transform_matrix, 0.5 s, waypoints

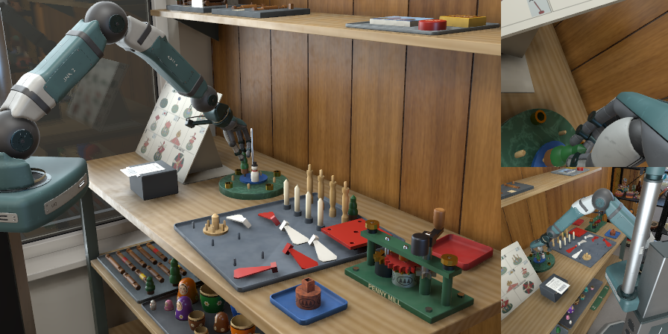R 460 543 102, 27 0 -96, 34 94 9, 7, tips 15 34 125, 24 56 126, 6 56 125. Base. Camera 822 -1175 637, -19 93 -31, 98 19 -3
matrix: -0.902 0.335 0.271 0.460 0.348 0.938 -0.001 0.543 -0.254 0.093 -0.963 0.102; gripper: 0.007; thumb: 0.015 0.034 0.125; index: 0.024 0.056 0.126; middle: 0.006 0.056 0.125
base: 0.000 0.000 0.000

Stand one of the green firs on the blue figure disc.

matrix: -0.903 0.334 0.270 0.460 0.347 0.938 0.000 0.543 -0.253 0.093 -0.963 0.092; gripper: 0.000; thumb: 0.017 0.041 0.123; index: 0.023 0.050 0.123; middle: 0.007 0.054 0.124
